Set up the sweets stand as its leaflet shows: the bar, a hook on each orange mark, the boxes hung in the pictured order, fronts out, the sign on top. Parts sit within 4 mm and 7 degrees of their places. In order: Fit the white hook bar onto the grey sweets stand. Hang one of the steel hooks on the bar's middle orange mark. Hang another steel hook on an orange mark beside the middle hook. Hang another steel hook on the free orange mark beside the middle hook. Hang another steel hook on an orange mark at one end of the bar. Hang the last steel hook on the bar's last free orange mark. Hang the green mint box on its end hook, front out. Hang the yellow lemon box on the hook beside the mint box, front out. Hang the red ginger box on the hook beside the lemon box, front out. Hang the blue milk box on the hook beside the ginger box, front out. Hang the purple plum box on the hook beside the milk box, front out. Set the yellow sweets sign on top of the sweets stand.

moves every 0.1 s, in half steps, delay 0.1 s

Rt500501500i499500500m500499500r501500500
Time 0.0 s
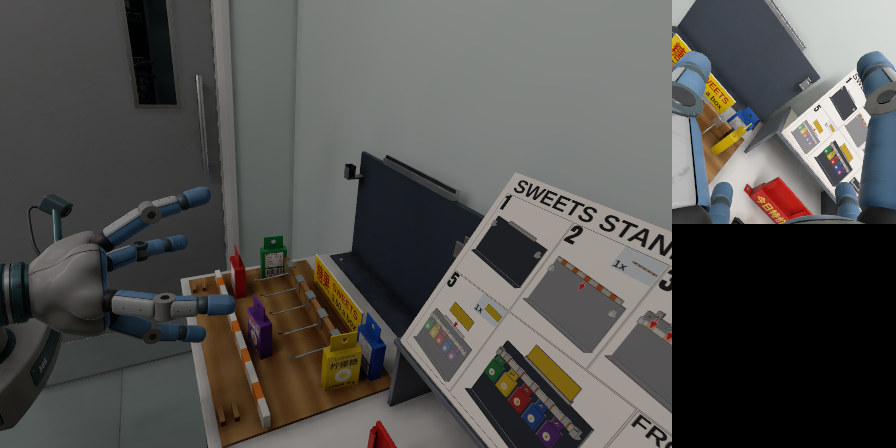C525 R466565350583513555556491418160t500407658i593500658m500593658r407500658e358521323

R500494500t500512500i488500500m500488500r512500500
R500484500
R500484500t500511499i489500499m500489499r511500499
R500492500t500511499i490500499m500490499r510500499
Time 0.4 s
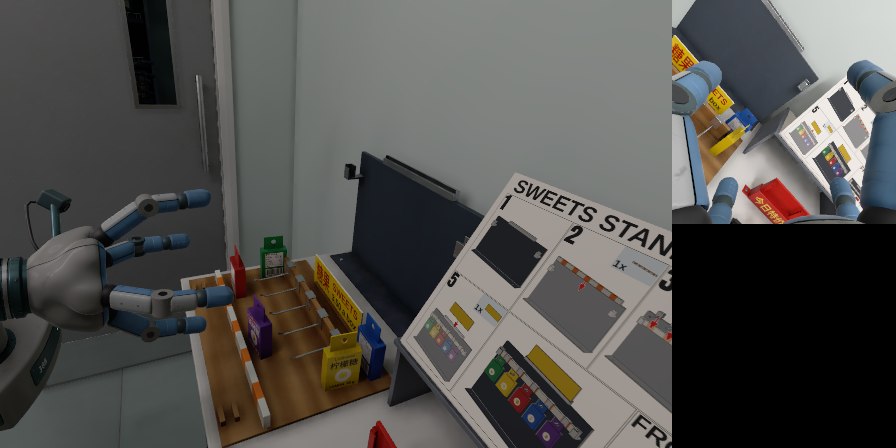C525 R465562350583513555556491418143t500419658i581500658m500581658r419500658e357521324

Rt500512500i489500500m500489500r511500500
Rt500512500i488500500m500488500r512500500
Rt500513500i488500500m500488500r512500500
Rt500512500i488500500m500488500r512500500
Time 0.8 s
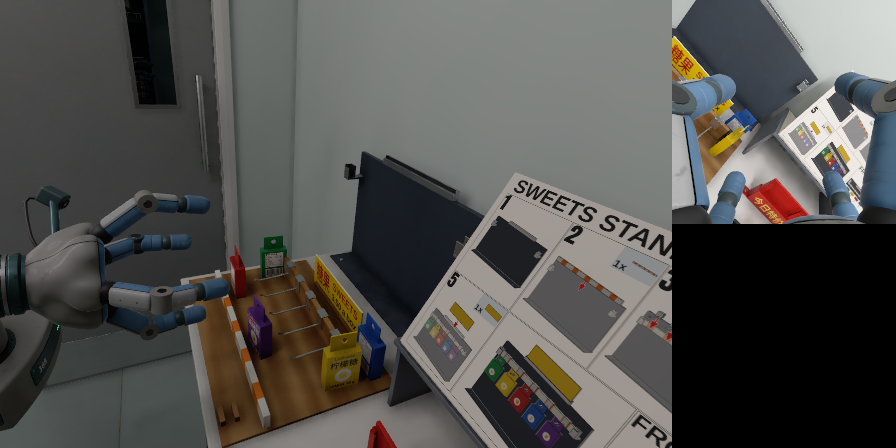C525 R466562350583513555556491418113t500435657i568500658m500568658r432500658e356521324

Rt500512500i488500500m500488500r512500500
Rt500512500i488500500m500488500r512500500
R500498500t500512500i488500500m500488500r512500500
R500486500t500512500i488500500m500488500r512500500e500486500
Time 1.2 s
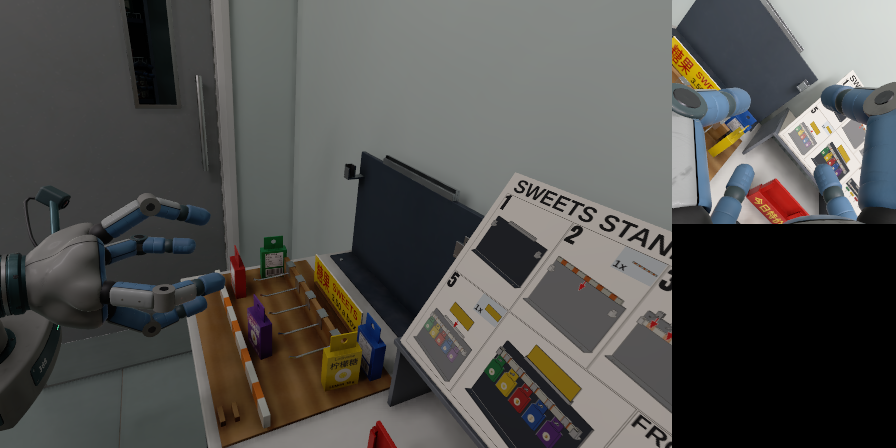C525 R466562350583513555556491418084t500451657i553500658m500553658r447500658e356521324

R500470500t500512500i488500500m500488500r512500500e500470500
R500458500t500512500i488500500m500488500r512500500e500460500
R500458500t500512500i487500500m500487500r513500500e500458500
R500466500t500505500i487500500m500487500r513500500e502462500
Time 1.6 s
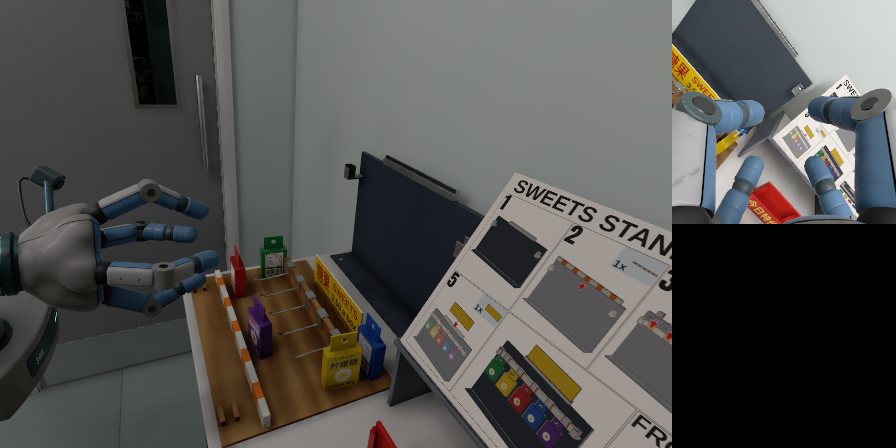C525 R466554350583513555556491418053t500466658i539500658m500539658r461500658e356513324

R500480502t500504500i494500500m500494500r506500500e502476500
Ri495500500m500495500r505500500
R500500500t500505499i495500498m500495498r505500498
Rt500501500i498500500m500498500r502500500
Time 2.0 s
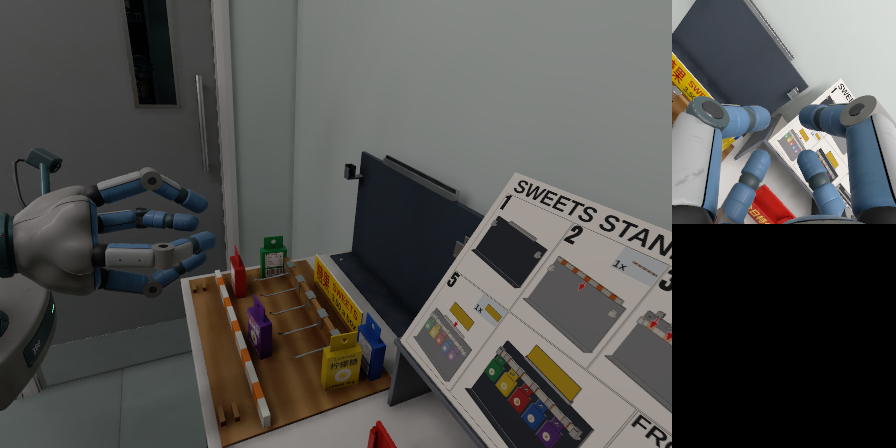C525 R466552351583513555556491418040t500471657i530500657m500530657r470500657e357510324

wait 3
R500502502500500502500
R502504504502498506500
R505506508505496508500
R507510510505494512500
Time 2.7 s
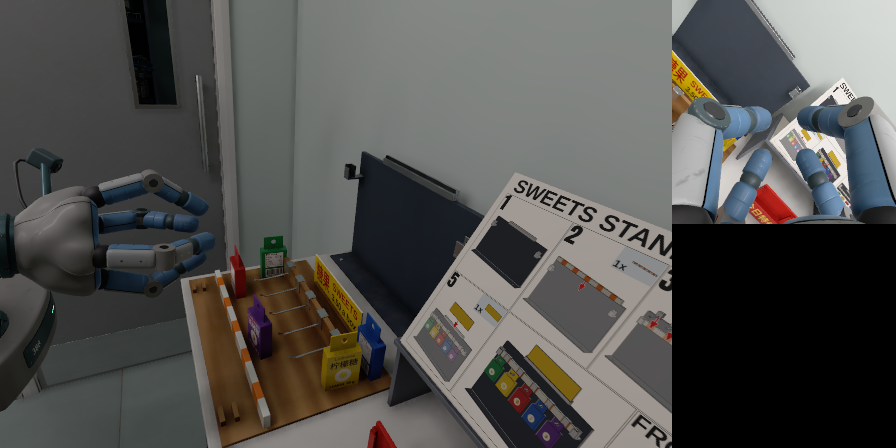C525 R466552351582515556557494418040t500471657i530500658m500530658r470500658e357511323

R507514512505494514500
R509516515507494518500
R509518519508492521500e530496502
R510520521508490523500e535496505
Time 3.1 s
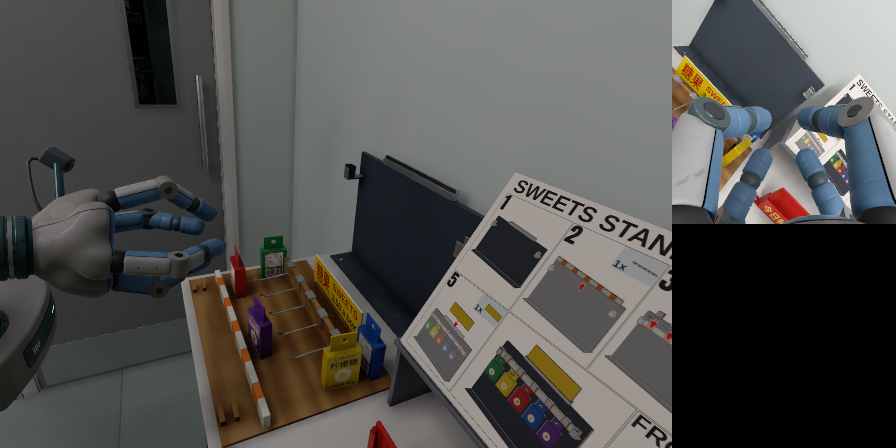C525 R467556354577521560561505421040t500471657i530500658m500530658r470500658e362510323

R512524525508490527500e537498507
R510526529508492531500e539500507
R508528531507492534500e539498511
R509530533507492536500e543498515
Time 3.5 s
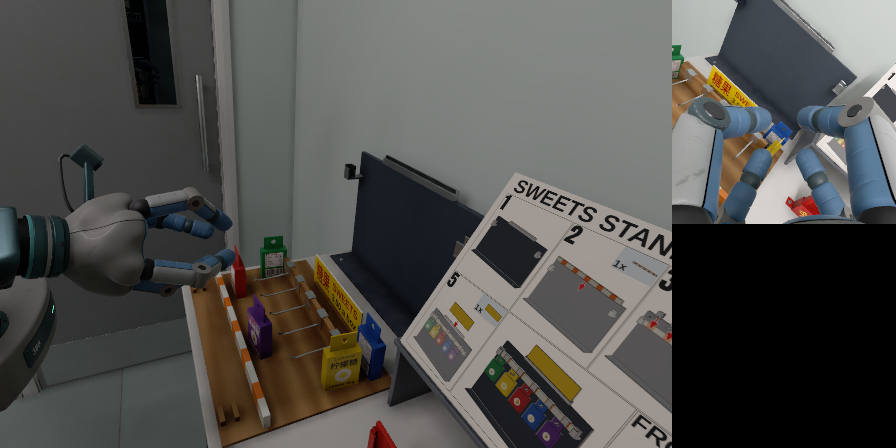C525 R469561360567532567563523426040t500471657i530500658m500530658r470500658e370510325

R509530535505494538500e546498521
R509530537503496538500e546498527
R511530537501498538500e545500533
R513530535499500536500e545500539
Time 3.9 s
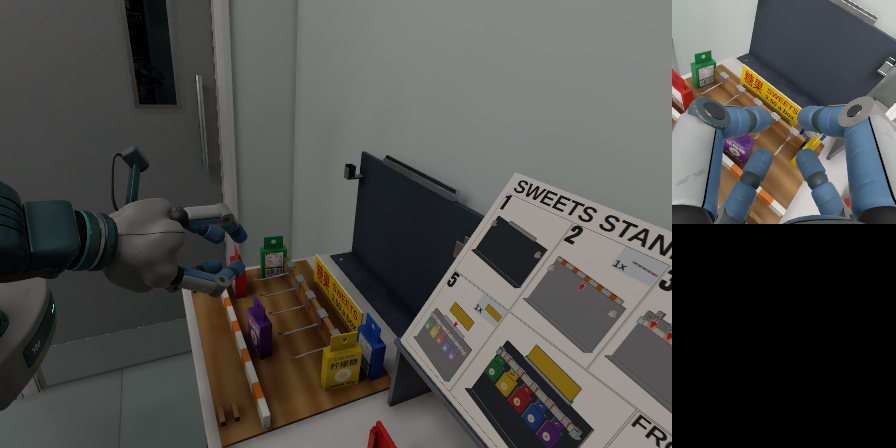C525 R470568367553546571557542430040t500471657i530500658m500530658r470500658e380510330

R515528535496502532500e541498545
R517526537494506531500e538498551
R517526539492508529500e535500560
R515524541490508527500e531500566
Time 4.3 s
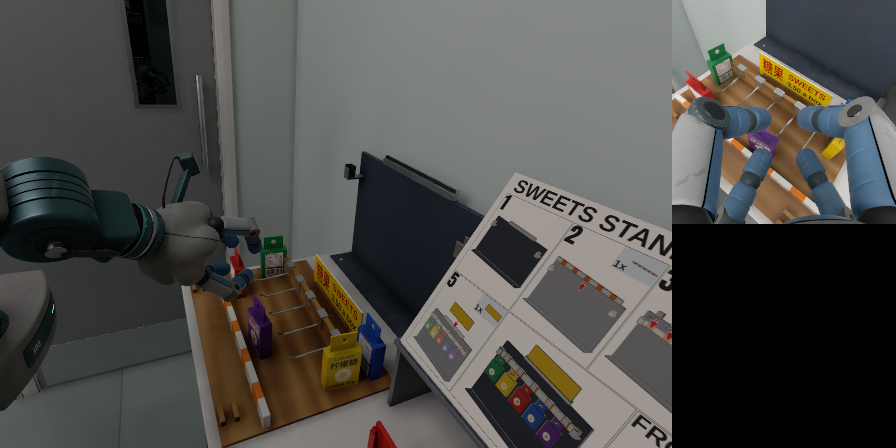C525 R473574375542560568544553427040t500471657i530500658m500530658r470500658e389510340

R511524545490510527500e525500572
R506522548490512525500e518500577
R502520548490514523500e510500581
R499516546489516519500e502500584
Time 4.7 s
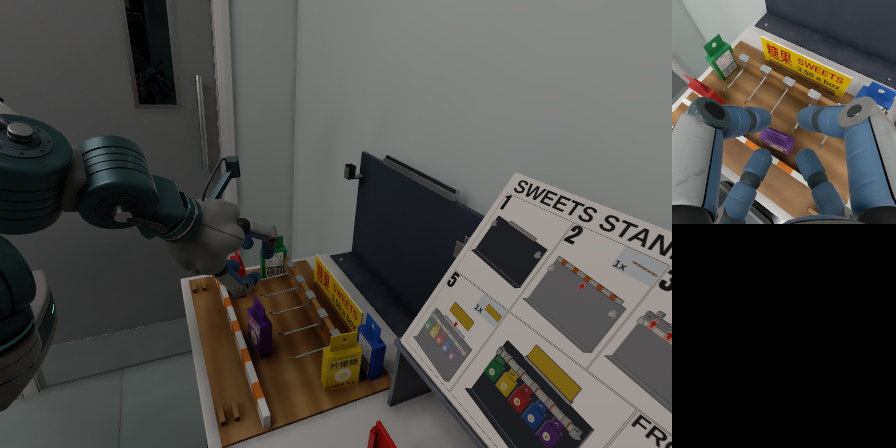C525 R475580384534571561527555421040t500471657i530500658m500530658r470500658e393510356

R497514544489516517500e496500585
R493512545489516513500e488502585
R491510541489516509500e480502586
R487508539488516507500e472502586
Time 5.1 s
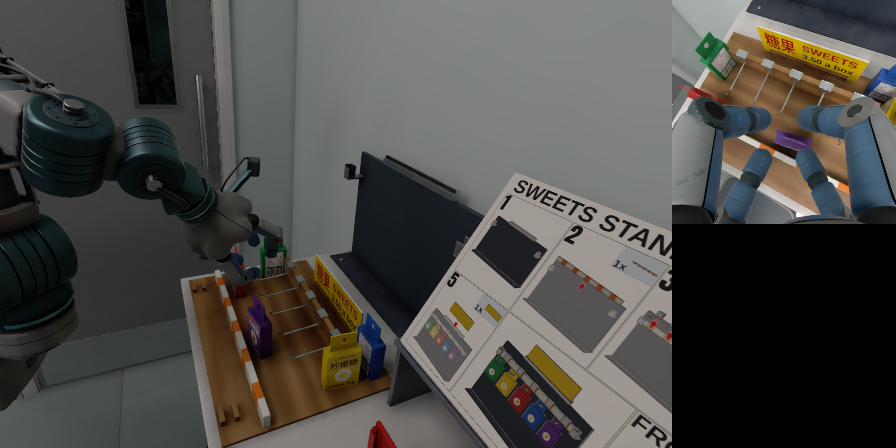C525 R474583393532579552511551415040t500471657i530500658m500530658r470500658e391510374

R483506535488516505500e466502583
R476506534488516505500e460504579
R470504530488516505500e454504578
R464504527488516505500e451504572
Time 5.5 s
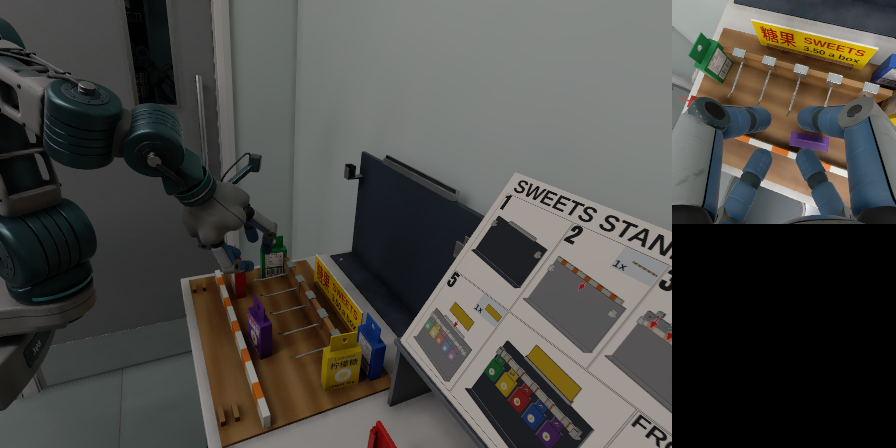C525 R470585400535584542499545410040t500471657i530500658m500530658r470500658e384511391

R460504523490516503500e447502566
R457504517490516503500e446502562
R455502513490514503500e446504556
R453500512492514505500e445506548
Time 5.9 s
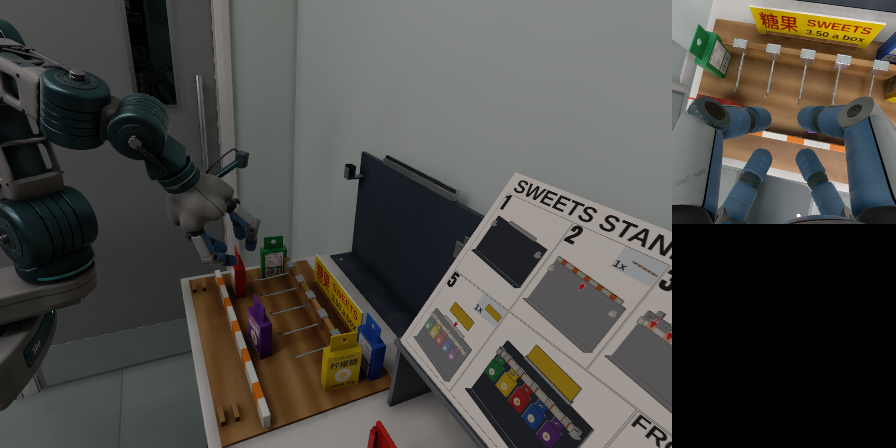C525 R461586405537587532488538408040t500471657i530500658m500530658r470500658e372511405

R450500508494514504500e445504542
R452502506494512504500e447502538
R454502503494512502500e448502534
R456500501494512502500e450504528
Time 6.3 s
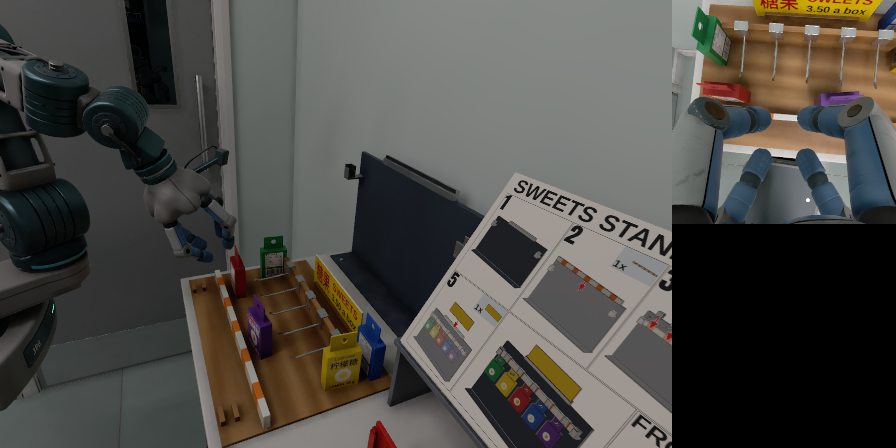C525 R451586406538589524478534409040t500471657i530500658m500530658r470500658e361512413

R458500499494510502500e455504521
R462500497494508502500e461502517
R466500497496508502500e465502515
R470500496496506502500e471502510
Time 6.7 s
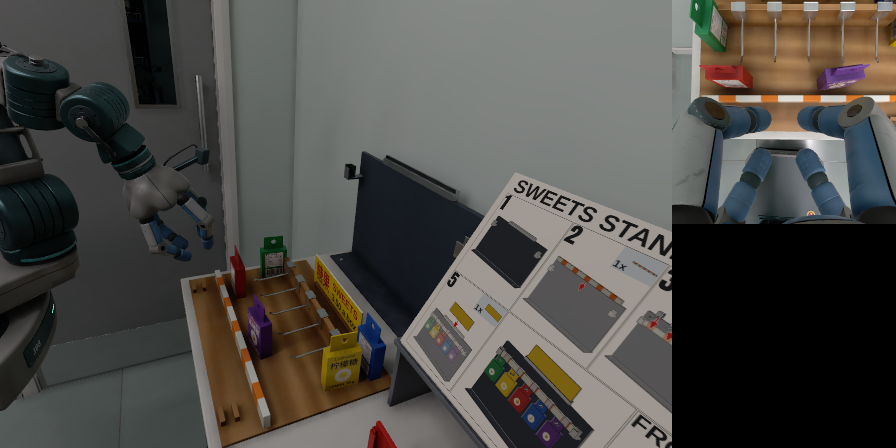C525 R442586406538590518471531409040t500471657i530500658m500530658r470500658e352513418

R476500496498504502500e477502508
R482498497498504502500
R488500499498504502500
R492500499
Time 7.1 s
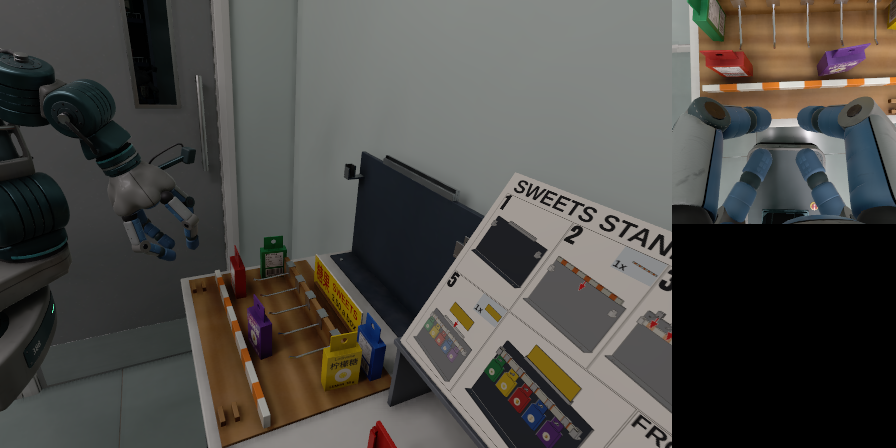C525 R437586405538591516467529410040t500471657i530500658m500530658r470500658e348513419

hold
hold
hold
hold
B500500496
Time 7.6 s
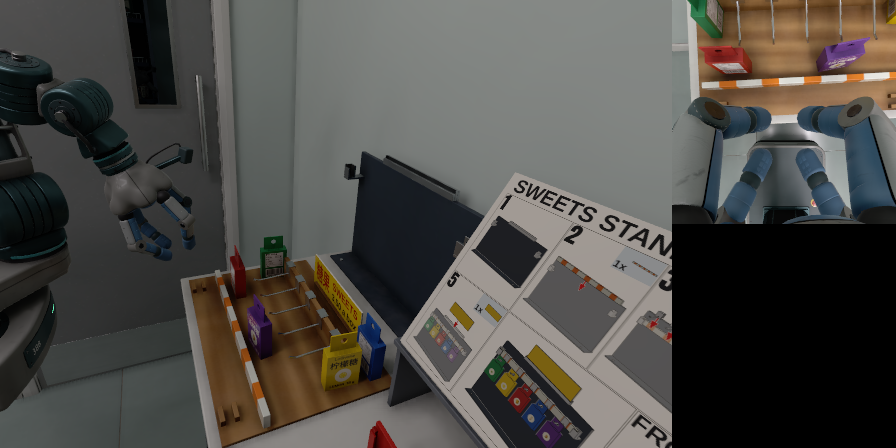C525 R437586405538591515467529410040t500471657i530500658m500530658r470500658e348513419

B500500487
B500500476
R502500498 B500500465
B500500455
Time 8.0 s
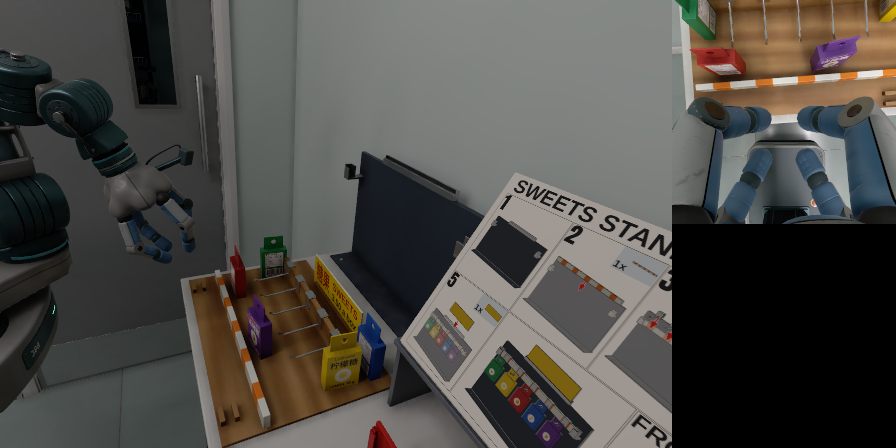C525 R438586400538591514462529412040t500471657i530500658m500530658r470500658e351513419

B500500447
B500500440
B500500434
B500500428
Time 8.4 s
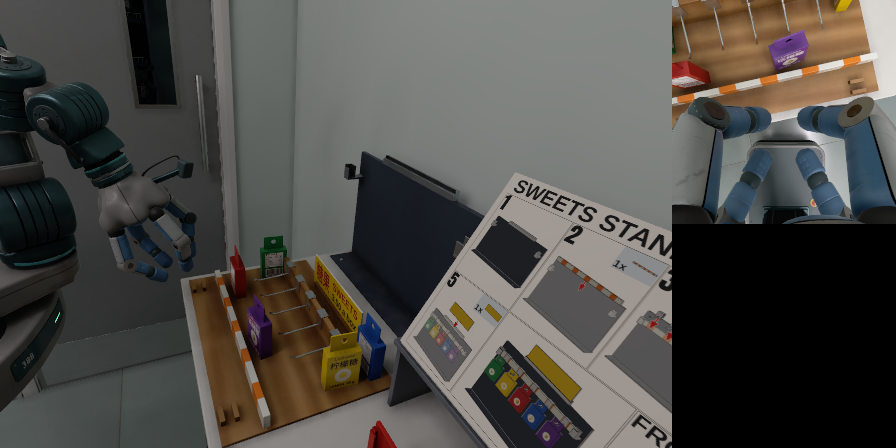C525 R443586383540591507448529420040t500471657i530500658m500530658r470500658e361513416

R500500498 B500500425
B500500423
R500500498500502500500 B500500422
B500500422
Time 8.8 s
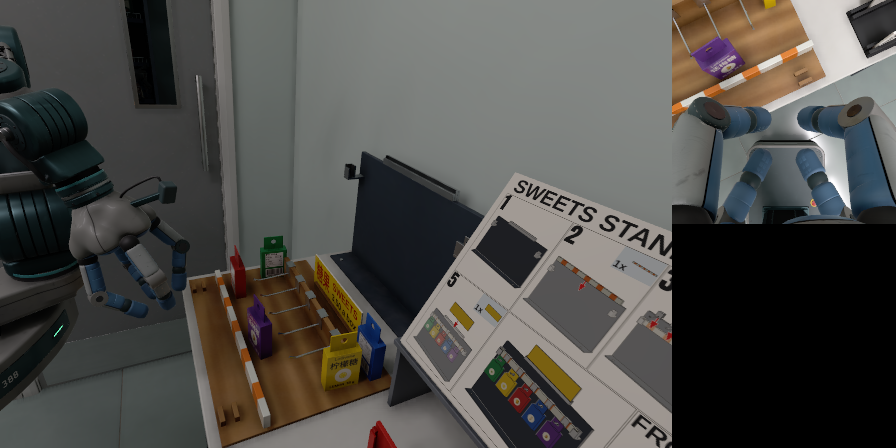C525 R445586359541591497431529434040t500471657i530500658m500530658r470500658e373513410

B500500424
B500500428
B500500434
B500500441
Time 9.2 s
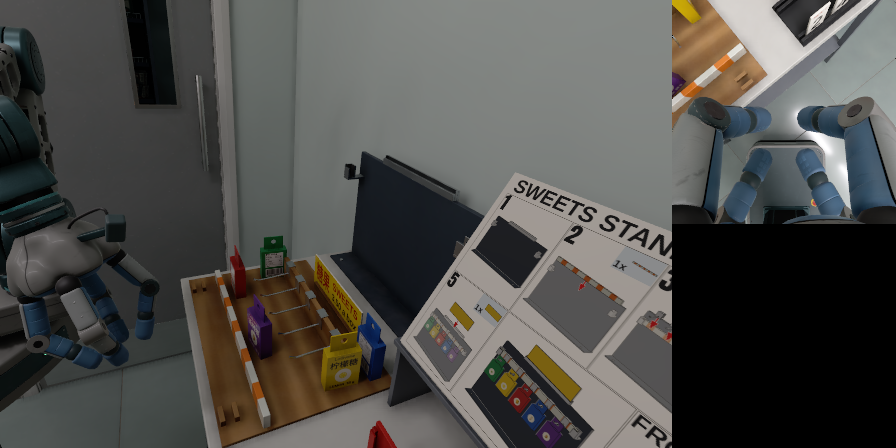C525 R442586336539591488417529452040t500471657i530500658m500530658r470500658e383513402

R500500502 B500500448
B500500457
B500500466
B500500477
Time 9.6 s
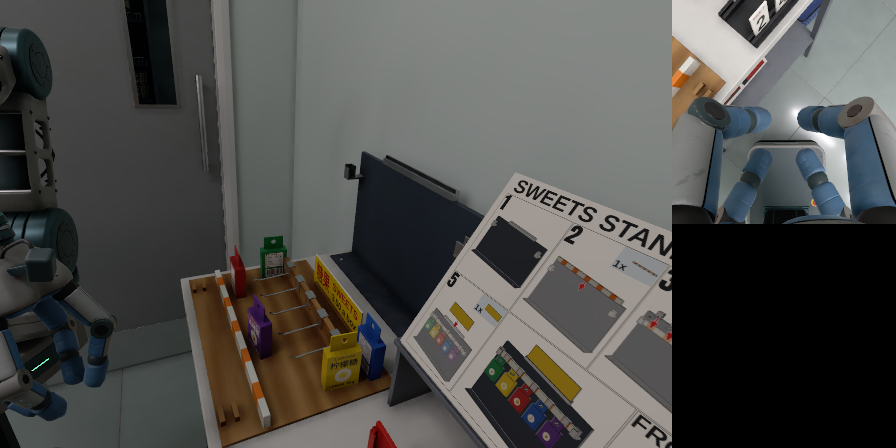C525 R436586321537591482411529465040t500471657i530500658m500530658r470500658e387513396

R500500500500498500500 B500500487
R500500502 B501500498
B502500509
B505500520
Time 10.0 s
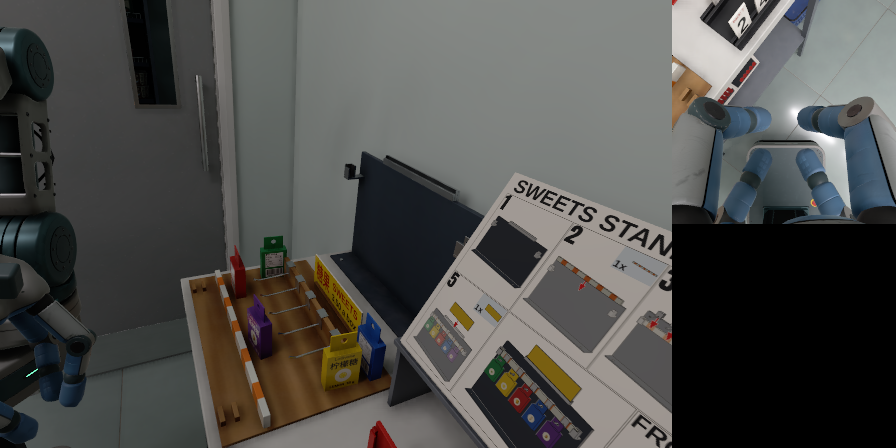C525 R435586318536591482410529467040t500471657i530500658m500530658r470500658e388513395

B508500530
R502500500 B511500539
B514501547
R502500502 B516501555
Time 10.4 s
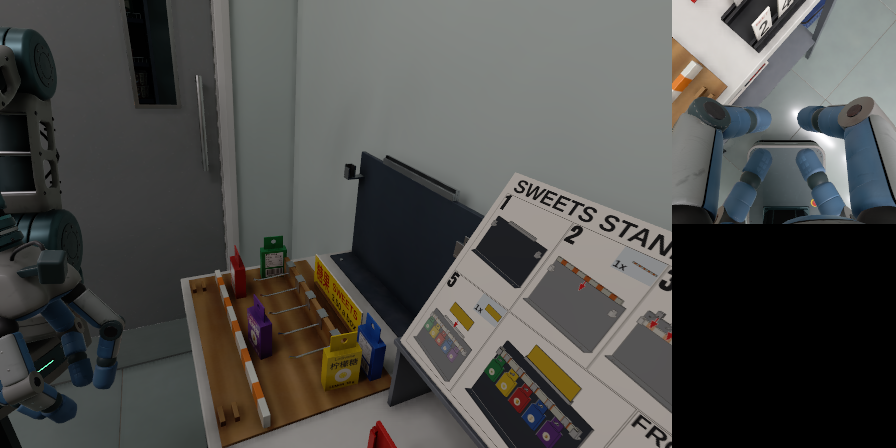C525 R443586326538591485414529458040t500471657i530500658m500530658r470500658e389513398

B518501561
B520501567
B522501572
B523502576
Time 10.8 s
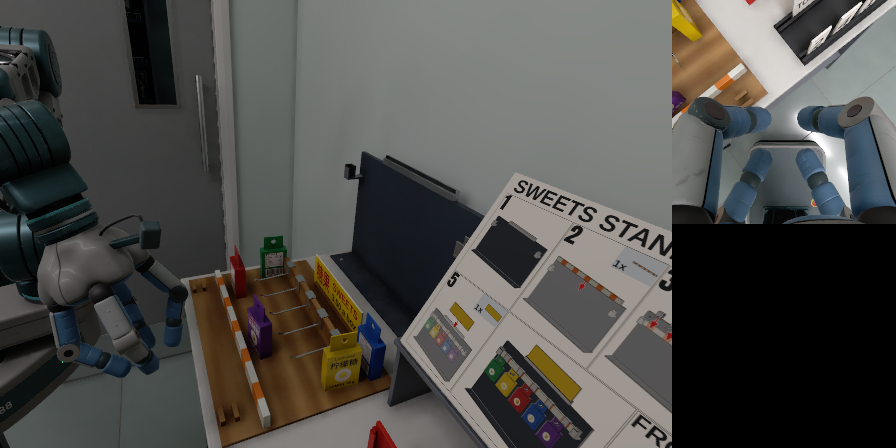C525 R456586343540591493424529442040t500471657i530500658m500530658r470500658e389513404

B523502579
B523502579
B523502577
R500500500 B523502576
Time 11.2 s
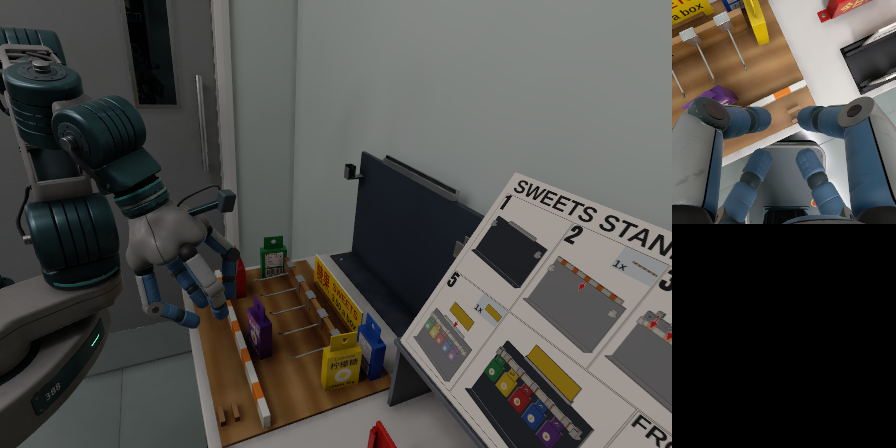C525 R467586368541591503440529425040t500471657i530500658m500530658r470500658e387513410

B522502573
B520502569
B519501563
B517501556
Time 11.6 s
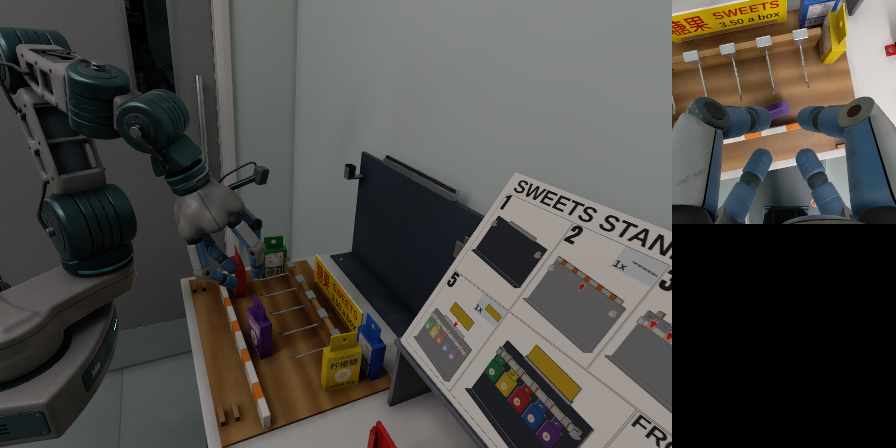C525 R472586392539591512458529414040t500471657i530500658m500530658r470500658e384513416

B515501550
B512501542
B509501532
R500500498 B507501523
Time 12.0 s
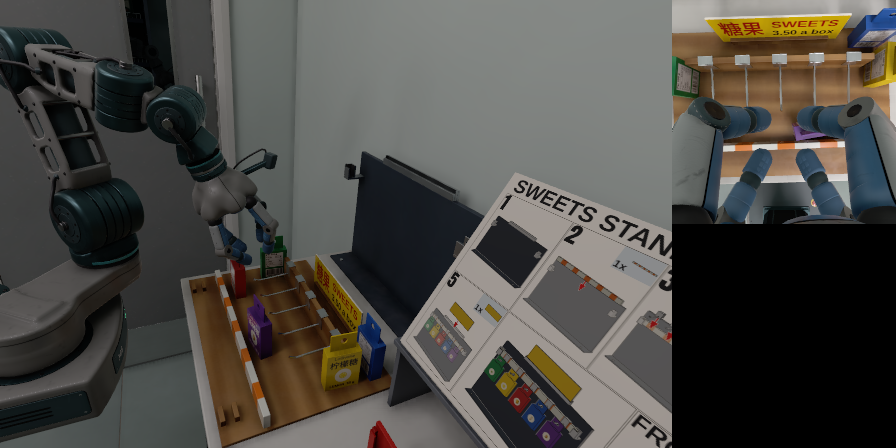C525 R472586408537591517471529409040t500471657i530500658m500530658r470500658e382513419

B504501513
R502500498
hold
hold
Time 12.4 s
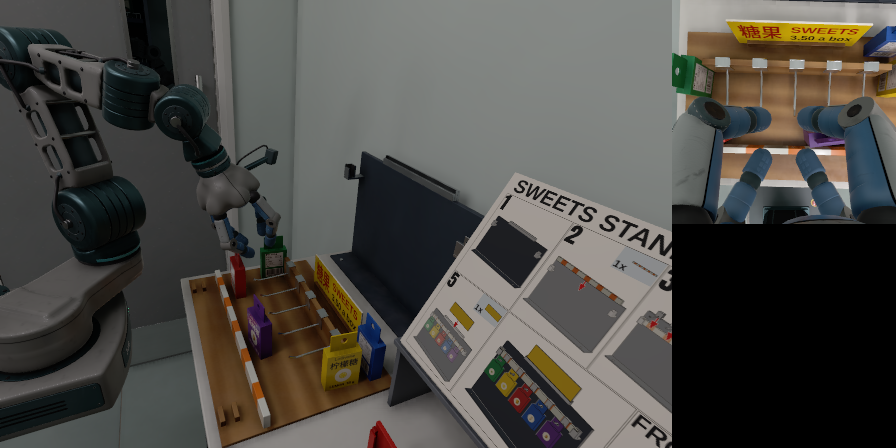C525 R472586412536591518474529408040t500471657i530500658m500530658r470500658e382513419

hold
hold
R492520499 B500500500
R484542499
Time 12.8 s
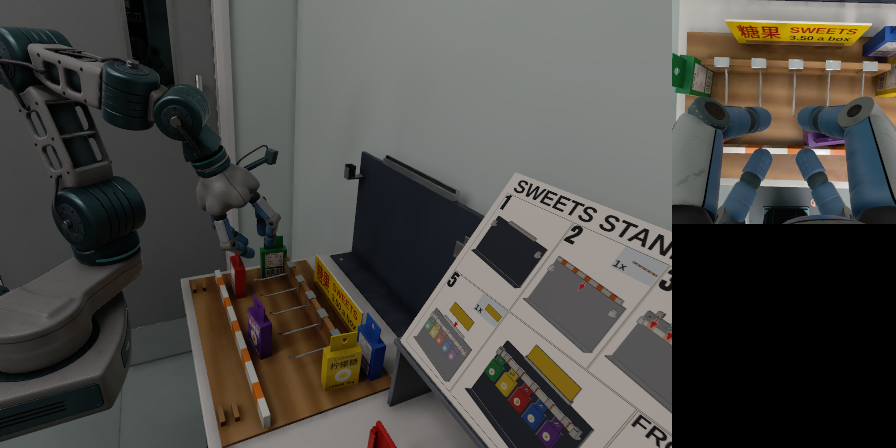C525 R471587411536591518474529408040t500471657i530500658m500530658r470500658e382513419

R476560502500502500500e485492489
R470572500e486484477
R462584499e492484471
R464588499498502498500e500486468
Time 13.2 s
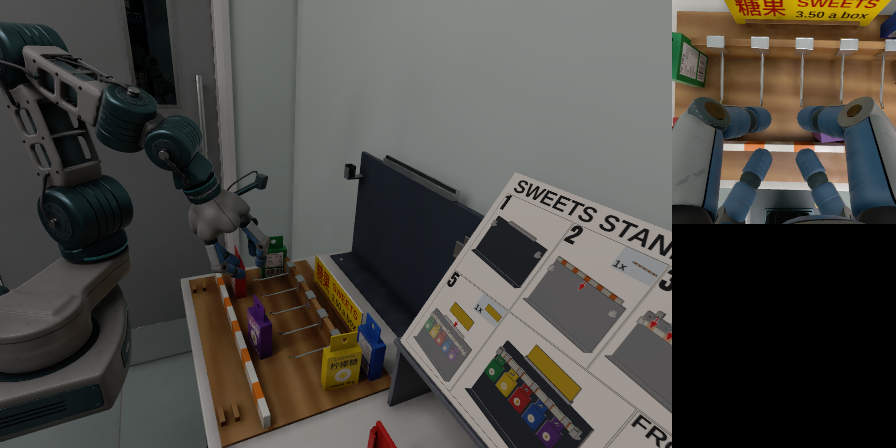C525 R465603412536591519473529408040t500471657i530500658m500530658r470500658e380511416

R466582501e509490465
R468574500500502500500e516494467
R474558500500502500500e516500471
R482542497e512502477
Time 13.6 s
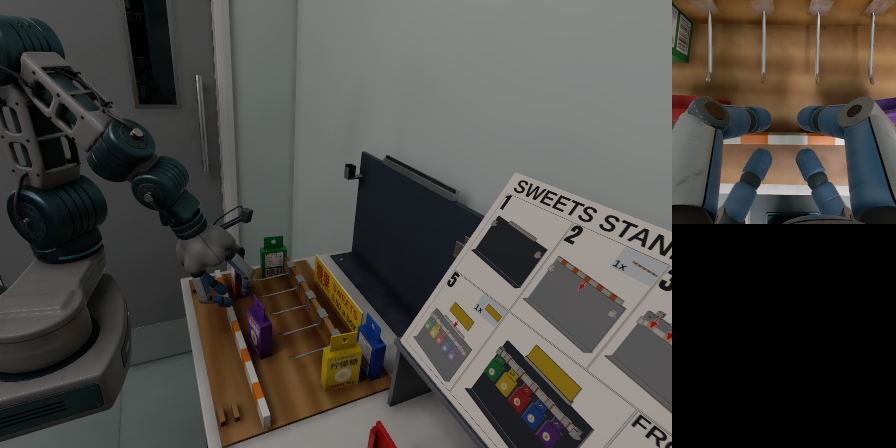C525 R459618412537591518472529409040t500471657i530500658m500530658r470500658e383510409

R490520499
hold
hold
R502518502
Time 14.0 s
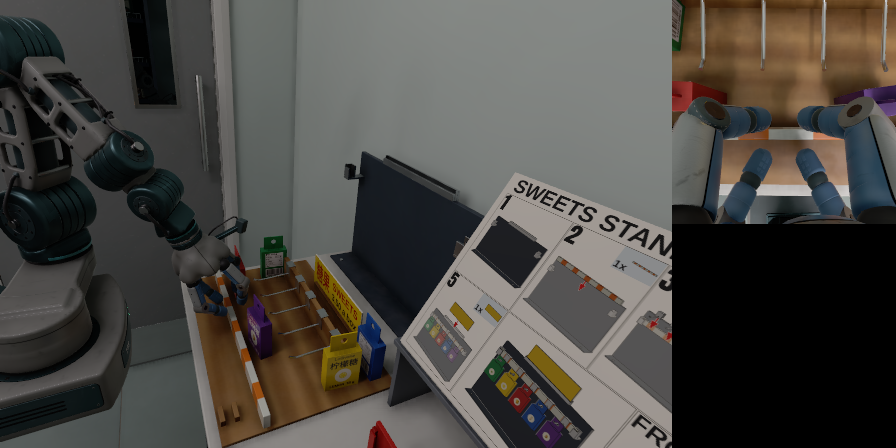C525 R457621412537591518472529409040t500471657i530500658m500530658r470500658e384510407

R502534502e529506484
R502536500e529508482
R498528500498500500500e523508486
R500526500e521506490
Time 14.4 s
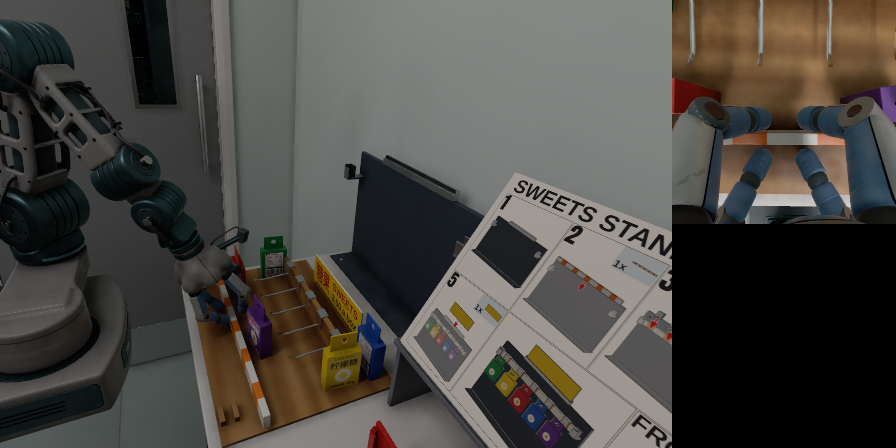C525 R458628412537591517472528408040t500471657i530500658m500530658r470500658e390511404

R500524500e519508493
R500514500
hold
R500504500t500512500i488500500m500488500r511500500
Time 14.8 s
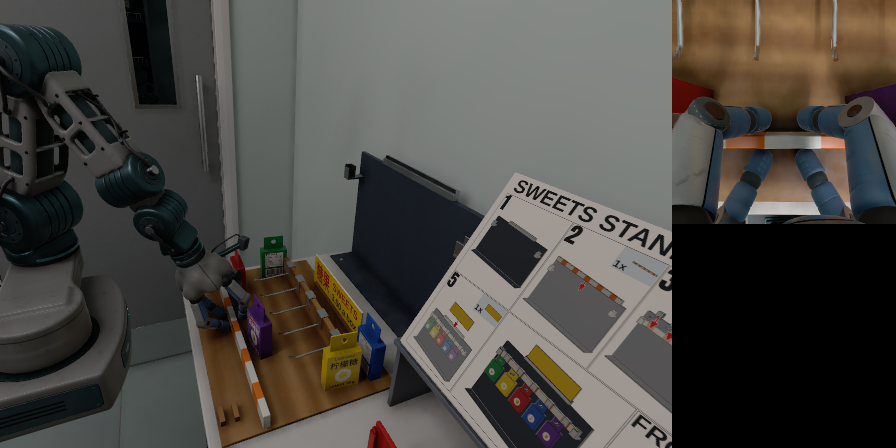C525 R458631412537592517472528408039t500471657i530500658m500529657r471500657e393512403

Rt500507497i488500496m500489496r510500496
Rt500518492i472500486m500473487r526500487
Rt500525485i463500475m500463475r537500475
Rt500518491i473500484m500473484r526500485
